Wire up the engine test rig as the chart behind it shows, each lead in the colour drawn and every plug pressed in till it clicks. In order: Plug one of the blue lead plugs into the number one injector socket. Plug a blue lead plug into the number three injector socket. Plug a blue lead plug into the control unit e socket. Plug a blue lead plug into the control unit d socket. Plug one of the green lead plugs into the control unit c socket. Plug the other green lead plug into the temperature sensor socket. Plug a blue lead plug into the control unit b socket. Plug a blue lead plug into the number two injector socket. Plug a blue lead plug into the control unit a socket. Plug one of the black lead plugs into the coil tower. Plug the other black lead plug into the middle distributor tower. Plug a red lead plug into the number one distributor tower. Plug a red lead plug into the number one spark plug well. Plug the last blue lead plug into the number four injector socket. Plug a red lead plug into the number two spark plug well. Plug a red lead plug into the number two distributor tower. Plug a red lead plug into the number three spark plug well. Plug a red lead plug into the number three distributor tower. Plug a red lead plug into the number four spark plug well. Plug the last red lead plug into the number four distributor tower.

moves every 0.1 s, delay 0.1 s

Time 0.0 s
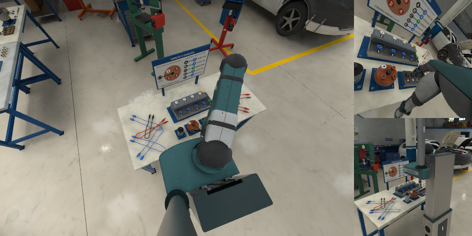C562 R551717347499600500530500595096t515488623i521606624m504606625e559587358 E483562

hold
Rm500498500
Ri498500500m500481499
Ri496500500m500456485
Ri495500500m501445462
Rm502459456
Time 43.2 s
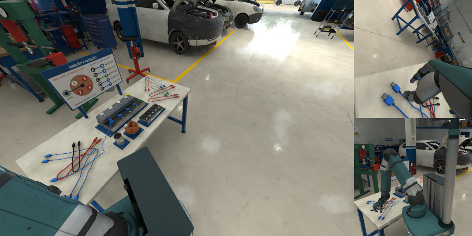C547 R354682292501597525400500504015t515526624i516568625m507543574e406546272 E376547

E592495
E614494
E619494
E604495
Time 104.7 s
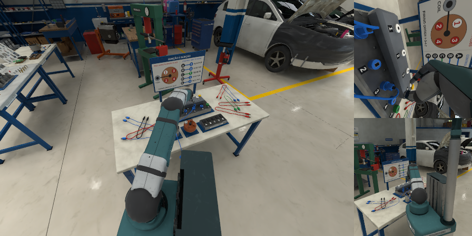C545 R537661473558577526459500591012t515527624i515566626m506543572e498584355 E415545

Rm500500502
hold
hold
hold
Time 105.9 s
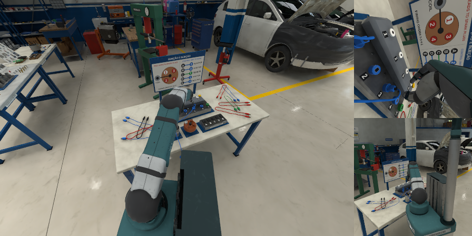C545 R534659468549584524471490595015t515525624i516568626m506543574e498576353 E415545

R490501479505514517500
R490502479506514518500
R490502479506514518500
R490502480505513517500
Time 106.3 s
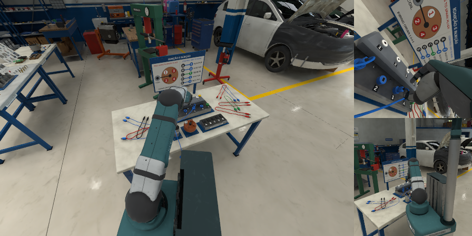C545 R529660459532592523495477597015t515525624i516568626m506543574e496568348 E415545

R494501487502508511500
R498500495501503504500
R500500500
hold
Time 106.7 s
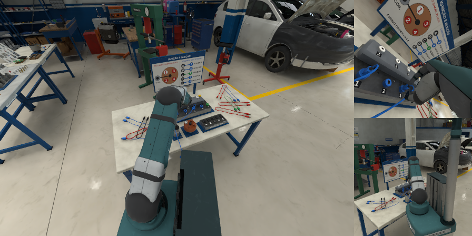C545 R527660456525594524504475597015t515525624i516568626m506543574e496566346 E415545

hold
B499500500
B491500500
B477500500
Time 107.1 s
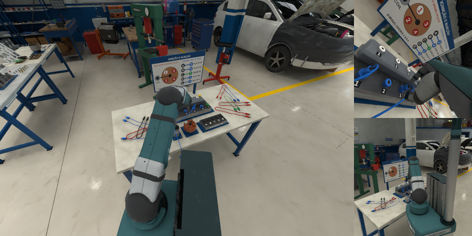C545 R527660456525594523504475597015t515525624i516568626m506543574e497566346 E415545

B460500500
B449500500
B444500500
B447500500
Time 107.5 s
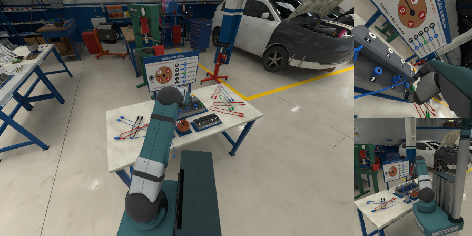C545 R527660456525594523504475597015t515525624i516568626m506543574e493566346 E415545

B457500500
B471500500
hold
hold
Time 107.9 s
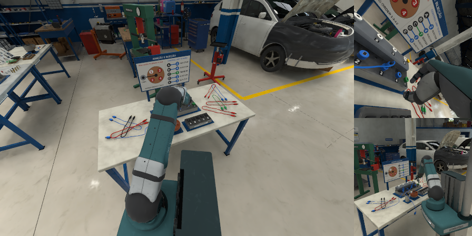C545 R526660456525594523504475597015t515525624i516568626m506543574e494566346 E415545

hold
hold
hold
hold
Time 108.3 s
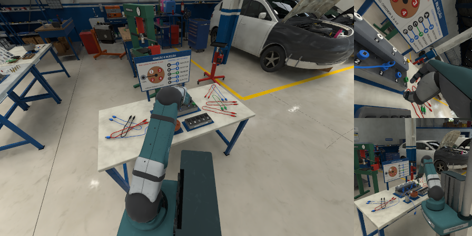C545 R527660456525594523504475597015t515525624i516568626m506543574e496566346 E415545

hold
hold
R499501496500501501500
R492504477502505507500
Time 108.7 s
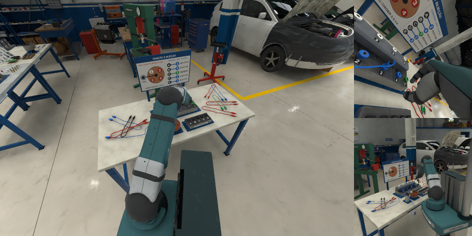C545 R527660455525594523504475597015t515525624i516568626m506543574e496566346 E415545

R484507456504510513500
R480510443505513516500
R479511440505513517500
R480512441505513517500
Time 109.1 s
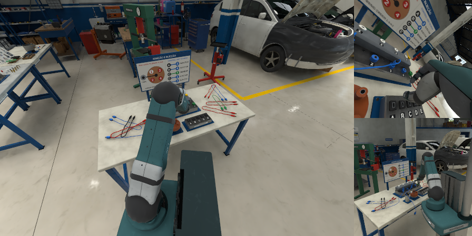C545 R519664435510596527525471592015t515525624i516568626m506543574e494555338 E415545

R480512441505514517500
R480515441505514518500
R482519442505514518500
R485528446504514517500
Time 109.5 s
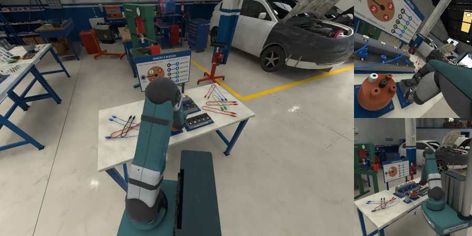C545 R510670412493593535549473583015t515525624i516568626m506543574e492549332 E415545

R489536449504514517500
R493544453504514516500
R495548456505514516500
R496549458505514515500
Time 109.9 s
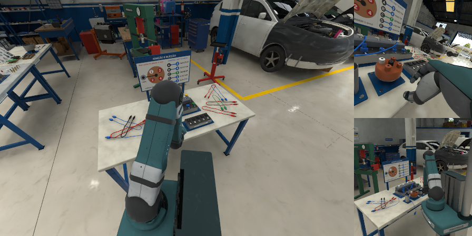C545 R506683395481588543567480571015t515525624i516568626m506543574e495555337 E415545

R494549458505514515500
R488547460505512515500
R480545463505509514500
R473537470505505512500
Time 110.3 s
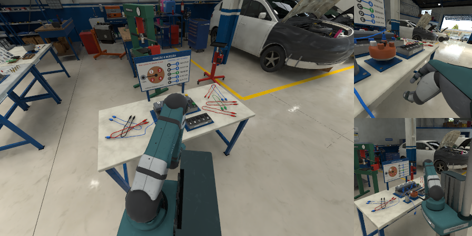C545 R500705377470579554583493555015t515525624i516568626m506543574e502583354 E415545

R471528478504501509500
R474519486503499507500
R480513491502498505500
R488507495
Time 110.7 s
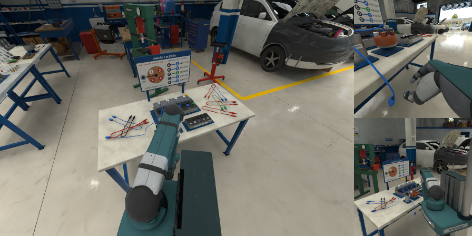C545 R490713370462572558584499555015t515525624i516568626m506543574e497599360 E415545

hold
hold
hold
R507502497501507507500t500502500i500497499
R514504494503514513500t500507499i500493498m500500499
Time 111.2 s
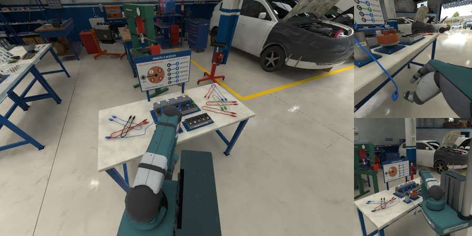C545 R489714369462572558583500555015t515525624i516568626m506543574e496600361 E415545

R518506492504518516500t500502500i500497500m500500501
R519506491504518516500t501506499i501495499m500500498
R518505491504518515500t500497501i500503501m500500501
R519506491505517515500
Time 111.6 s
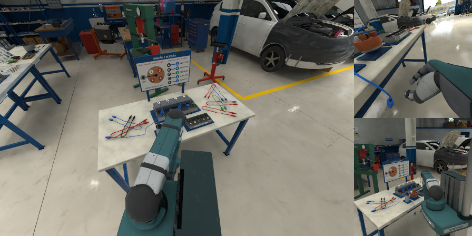C545 R496716366463559571593518533007t515531623i516562624m506543573e504606359 E415545

R519506492505517515500i499504501
R517506492505517514500
R511503495503511509500
R505501497
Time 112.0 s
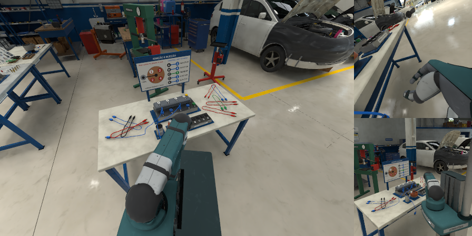C545 R503718364470547583593535514013t515527625i515566625m506543574e510611358 E415545

R501500500500501500500
R500500500
R500500500 B501500500
B510500500
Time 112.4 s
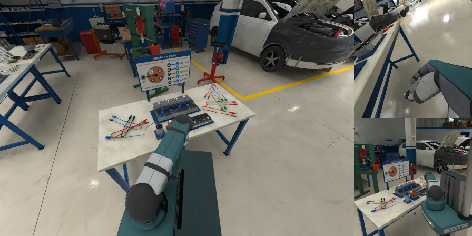C545 R504718364471546584592536512013t515527625i515566625m506543574e510611358 E415545

B525500500
B539500500
B545500500
B541500501
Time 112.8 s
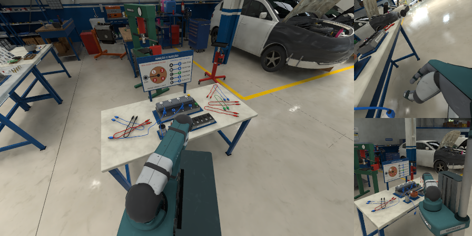C545 R504718364471546584592536512013t515527625i515566625m506543574e508610358 E415545

B526500501
hold
hold
hold
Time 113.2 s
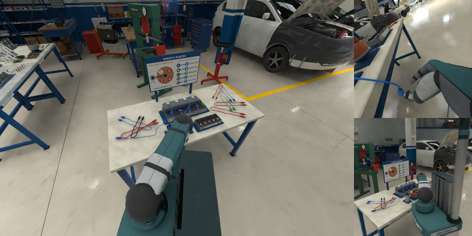C545 R504718363471546584592536512013t515527625i515566625m506543574e511611357 E415545

hold
hold
hold
R498507510500498500500
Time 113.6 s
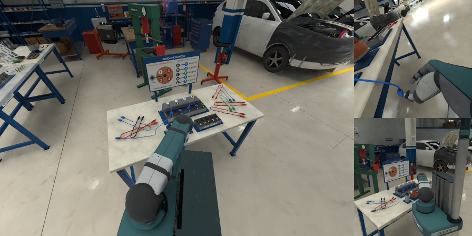C545 R504718364471546584592536512013t515527625i515566625m506543574e510610357 E415545

R495514519500496500500
R494516522500496500500
R495513519500497500500
R495509515500497500500
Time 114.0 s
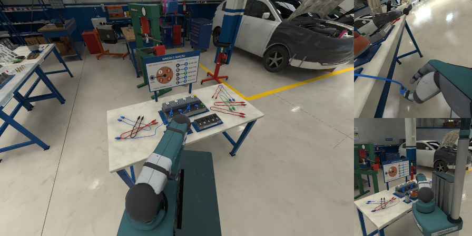C545 R502723370467546582592536517013t515527625i515566625m506543574e506613359 E415545

R496507512500498500500
R496505509500498500500
R497504508
R498502504500499500500
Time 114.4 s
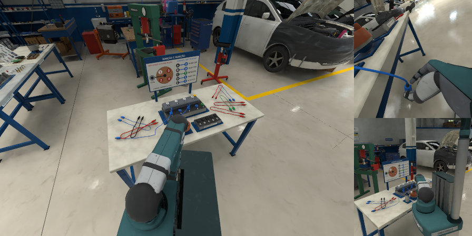C545 R500726375464546581591536520013t515527625i515566625m506543574e504613360 E415545

R500501502
hold
hold
Rt500506500i500495500
hold
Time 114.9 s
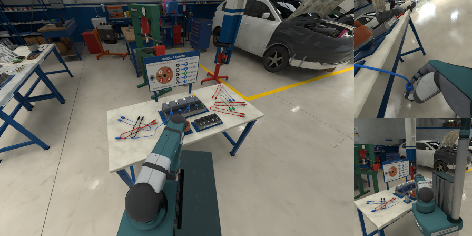C545 R500726376464546581591536520013t515527625i515566625m506543574e503613360 E415545

Rt500506500i500495500
Rt500505500i500495500
Rt500505500i501495500
Rt500505500i501494500
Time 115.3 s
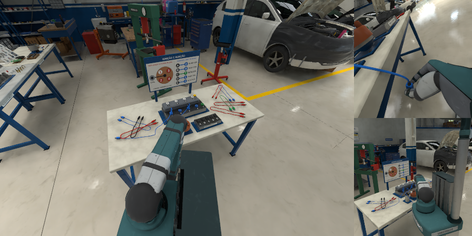C545 R500726376464546581591536520003t515534625i515560626m506543574e503613360 E415545

Rt500506498i501494498
Rt501516494i502484494m500500497
Rt503525489i504476488
Rt503527488i505475488m500500497
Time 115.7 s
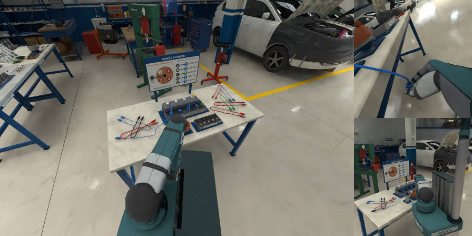C545 R500726376464546581591536520001t515535625i516558626m506543574e503613360 E415545

Rt503527488i505473487m500500497
Rm500500497
Rt504526489m500500497
Rm500500497
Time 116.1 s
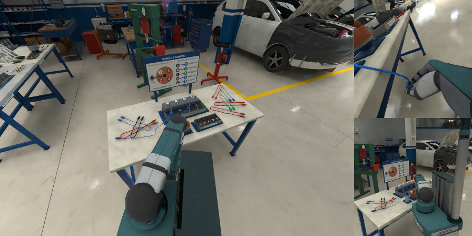C545 R500726376464546581591536520000t515537624i516558625m506543569e503613360 E415545

hold
Rm500500497
hold
Rm500500497
hold
hold
Rm500501499
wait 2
R506487493490499498500t504523491i504477490
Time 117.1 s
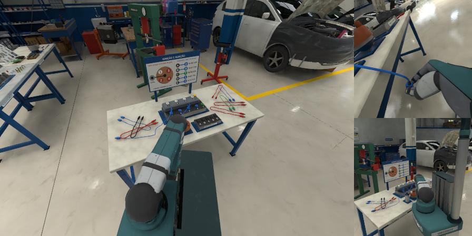C545 R500726376464546581591536520000t515536624i516558625m507544563e503613360 E415545

R512473488481497497500t504520492i504479491
R513459490478494496500t503518493i503481492
R509451497479491495500t503517494i503482493
R505443505481487494500t503516495i503483494
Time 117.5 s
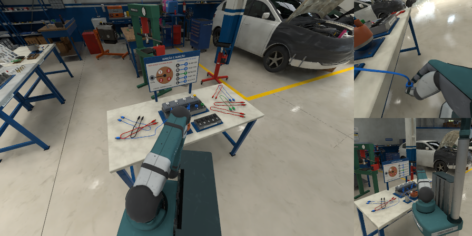C545 R503717372463562569592537516000t516536624i516558625m507545563e506593356 E415545

R500440510483484494500i503484494
R489442514487482494500t502515495
R476448518491480495500i503485494
R463457520495478495500
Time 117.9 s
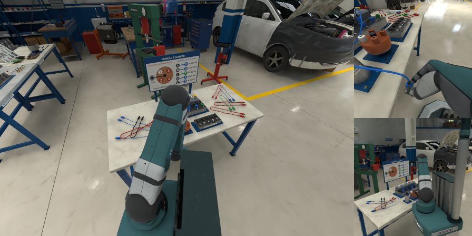C545 R502692376456579542589533530001t516536625i516558626m507545563e495552334 E415545

R455464522498478495500
R450468523501479496500t501514495
R449469525502480497500i501485495
R453471530504483497500
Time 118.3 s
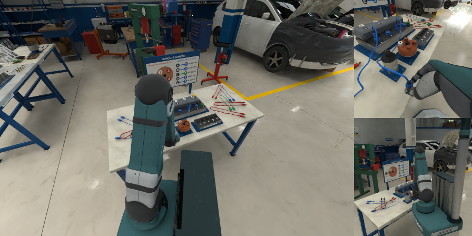C545 R485678384452583527579528554001t516536624i517558626m507545563e483543324 E415545

R457472537507485498500
R463475544510489499500
R469477548512492500500
R473478550513494500500
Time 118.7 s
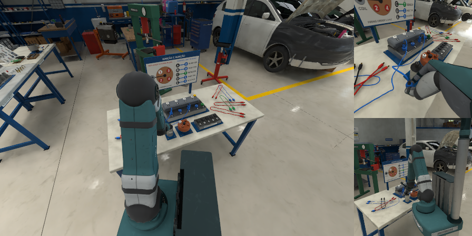C545 R471668397450583525569521569001t516536624i516558626m507545563e478541323 E415545

R476479551513495501500
R482481553512497501500
R491483555510499501500
R505486556507502501500
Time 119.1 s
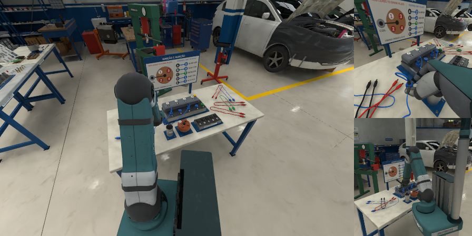C545 R462659421448577536564507577001t516536624i516558626m507545563e474546330 E415545

R517489555505504501500
R524491555503505500500
R527493554502505500500
R529493554502505500500
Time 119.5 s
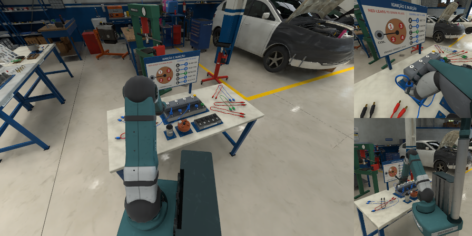C545 R466655441449575542567504574001t516536624i516558626m507545563e476551336 E415545

R527494550502504500500
R519496532501503500500
R510498513
R505499501501501500500
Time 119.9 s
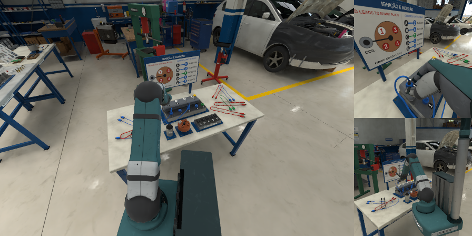C545 R476652460451575545571503571001t516536624i516558626m507545563e479560344 E415545

hold
hold
hold
R500500500
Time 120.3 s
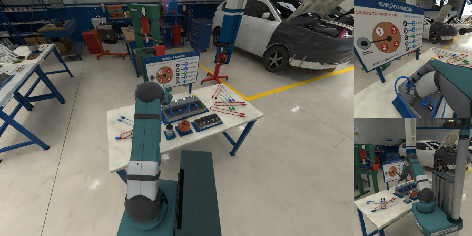C545 R477652460452574546571502570001t516536624i516558626m507545563e480560344 E415545

hold
hold
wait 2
R514497480500503500500
R529495460500505500500
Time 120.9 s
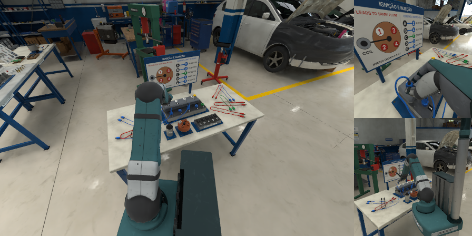C545 R479652457452574547572502570001t516536624i516558626m507545563e481558343 E415545

R541493455500507500500
R547496466500509500500
R553500489500509500500
R557503508500509500500t500513496i503484494
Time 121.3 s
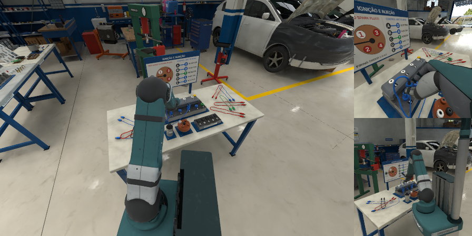C545 R497650445458574553579502561001t516536624i516558626m507545563e487552336 E415545

R559505520500509500500
R558506525500508500500
R556506529500508500500
R556507531500507500500
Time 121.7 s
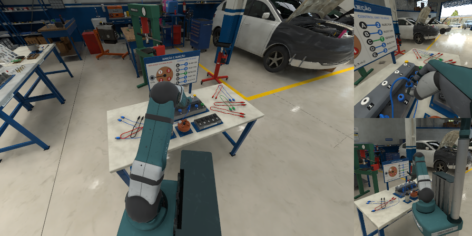C545 R520652455464574557586502551001t515535625i516558626m507545563e495560342 E415545

R554509533500507500500
R550510532501506500500
R533507520501504500500
R514502507t503514495i502485494
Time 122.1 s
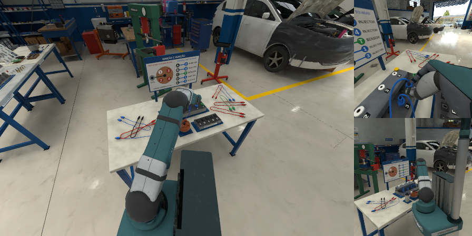C545 R538656466468574559589503545001t515535625i516558626m507545563e503574349 E415545

R504499500
hold
hold
hold
